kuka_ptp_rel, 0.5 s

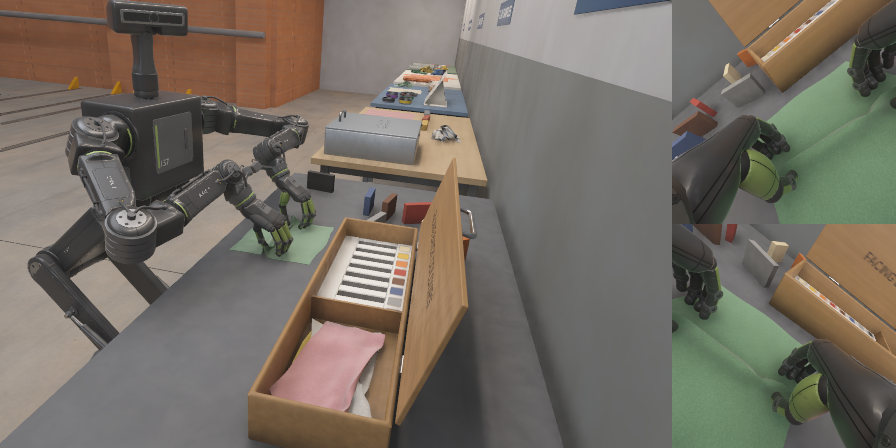R joints 64 36 -76 127 35 -87 78, 422 -52 814, 2 10 -99, 99 15 3, 27, tips 16 31 122, 21 72 125, 4 73 124, -13 75 122, -28 76 109. L joints 76 48 -90 133 38 -81 90, 413 113 814, 3 -10 -99, -100 2 -3, 30, tips 16 -28 123, 21 -70 124, 4 -76 124, -12 -74 122, -28 -76 109. Torso joints 309. Base. Camera 896 -1042 1357, -27 88 -39, 94 32 7

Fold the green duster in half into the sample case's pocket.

R: PTP_REL {A1 -0.02, A2 -0.31, A3 0.03, A4 -1.24, A5 0.02, A6 0.71, A7 -0.60}
R: GRIP(35.1)
R: SET_thumb({thumb_x -0.8, thumb_y -9.6, thumb_z 1.2})
R: SET_middle({middle_x 0.2, middle_y 0.1, middle_z 0.5})
R: SET_ring({ring_x 0.0, ring_y 0.4, ring_z 0.0})
R: SET_little({little_x -0.1, little_y 0.3, little_z 0.0})
L: PTP_REL {A1 -0.34, A2 0.00, A3 -0.13, A4 -0.93, A5 -0.91, A6 0.85, A7 -0.46}
L: GRIP(35.8)
L: SET_thumb({thumb_x -0.8, thumb_y 9.6, thumb_z 2.5})
L: SET_index({index_x 0.0, index_y -2.2, index_z 1.0})
L: SET_middle({middle_x 0.3, middle_y 0.5, middle_z 0.9})
L: SET_ring({ring_x 0.0, ring_y -0.8, ring_z 0.0})
L: SET_little({little_x -0.1, little_y -0.4, little_z 0.0})
